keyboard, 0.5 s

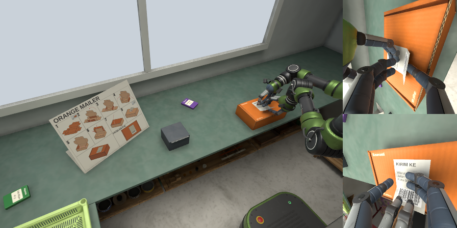R 533 786 933, -42 89 -19, 80 46 39, 26, tips 0 -22 145, 12 20 147, -12 21 147. L 567 777 895, -31 71 63, 31 70 -64, 21, tips 0 22 147, 12 -16 146, -12 -16 147. Base. Camera 1685, 0 68 73, 100 0 0

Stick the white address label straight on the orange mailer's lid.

R> a1 f7 s3 k1 z13 index 0 2 -1 middle 0 1 0 L> a1 f2 w2 i1 x3 thumb 0 -3 -1
